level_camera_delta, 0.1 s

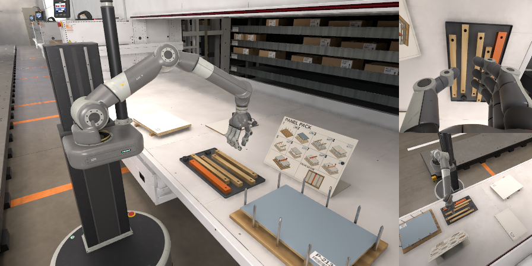R 202 591 1237, 0 100 0, -84 0 -54, 28, tips 0 -26 176, 30 24 178, 0 25 178, -30 24 178. Base. Camera 1342, -1 39 92, 100 1 0

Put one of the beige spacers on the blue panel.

R500500499500500500501t500500500i500500500m500500500r500500500 B461500499
